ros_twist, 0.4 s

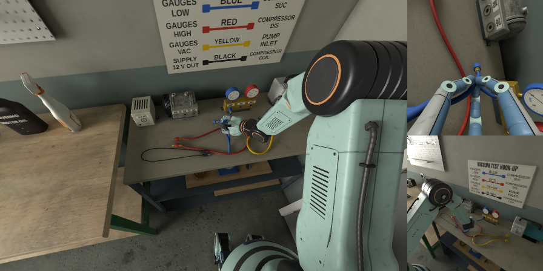R 552 143 59, 59 51 -63, 80 -45 40, 5, tips 0 -8 148, 6 7 147, -12 8 148. Base. Camera 45 214 667, 58 3 -82, 6 -100 0

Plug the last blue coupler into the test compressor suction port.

twist: {linear: {x: -0.019, y: 0.031, z: 0.033}, angular: {x: 0.02, y: -0.01, z: 0.14}}
gripper: {position: 0.005}
thumb: {thumb_x: 0.000, thumb_y: 0.000, thumb_z: 0.000}
index: {index_x: 0.000, index_y: 0.000, index_z: 0.000}
middle: {middle_x: 0.000, middle_y: 0.000, middle_z: 0.000}
cmd_vel: {linear: {x: 0.000, y: 0.000}, angular: {z: 0.000}}
